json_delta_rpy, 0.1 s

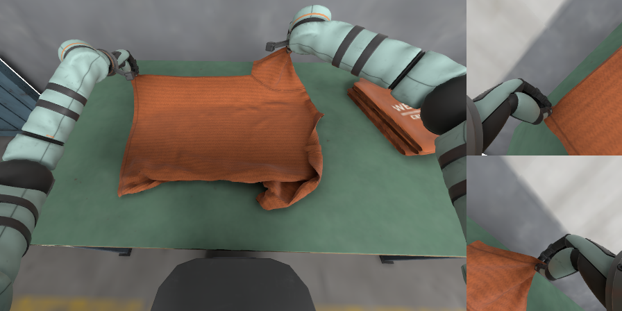R 776 -176 172, 43 -7 -90, 89 -15 43, 1, tips 14 34 103, 17 47 105, 3 48 104. L 748 336 105, 37 0 -93, -93 0 -37, 0, tips 13 -37 102, 17 -48 104, 4 -47 104. Base. Head 0 45. Camera 188 1 470, 53 0 -85, 0 -100 0

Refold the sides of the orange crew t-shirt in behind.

{"right": {"position": {"x": -9.8, "y": 0.5, "z": 4.8}, "grip": 0.00}, "left": {"position": {"x": -6.9, "y": -0.1, "z": 1.6}, "rotation": {"roll": 0.0, "pitch": -0.7, "yaw": 0.0}}}
